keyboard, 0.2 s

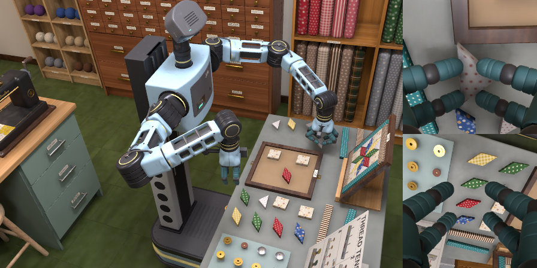R 4 987 945, 0 100 0, 12 0 99, 30, tips 19 -23 131, 19 23 131, -19 23 131, -19 -23 131. L 389 1201 1308, 0 100 0, -91 0 41, 10, tips 19 13 109, 19 -13 109, -19 -13 109, -19 13 109. Base. Camera 1250, -6 64 76, 100 10 0

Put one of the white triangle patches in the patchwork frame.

L> a28 r1 s37 q1 x10
